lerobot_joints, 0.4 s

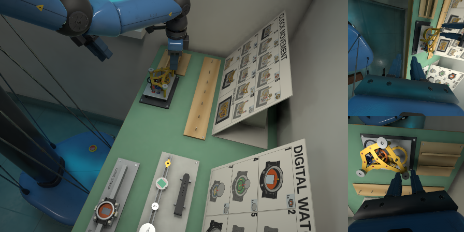R joints -37 42 41 0 -83 41, 545 130 958, 0 0 -100, 7 100 0, 26. L joints -20 -43 131 0 -50 -95, 297 137 988, 58 -21 -79, 71 -35 61, 27. Torso joints 840. Base. Camera 478 -520 1520, 8 58 -81, 100 -6 5
{"right_j1.pos": -36.6, "right_j2.pos": 41.8, "right_j3.pos": 41.0, "right_j4.pos": 0.1, "right_j5.pos": -82.8, "right_j6.pos": 40.6, "right_grip.pos": 28, "left_j1.pos": -20.1, "left_j2.pos": -43.3, "left_j3.pos": 131.0, "left_j4.pos": -0.2, "left_j5.pos": -49.8, "left_j6.pos": -95.0, "left_grip.pos": 29, "t1.pos": 839.6, "forward.pos": 0.0, "left.pos": 0.0, "turn_left.pos": 0.0}

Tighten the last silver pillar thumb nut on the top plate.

{"right_j1.pos": -36.6, "right_j2.pos": 41.9, "right_j3.pos": 40.8, "right_j4.pos": 0.1, "right_j5.pos": -82.8, "right_j6.pos": -9.9, "right_grip.pos": 28, "left_j1.pos": -20.1, "left_j2.pos": -43.3, "left_j3.pos": 131.0, "left_j4.pos": -0.2, "left_j5.pos": -49.8, "left_j6.pos": -95.1, "left_grip.pos": 29, "t1.pos": 839.6, "forward.pos": 0.1, "left.pos": -0.1, "turn_left.pos": 0.0}
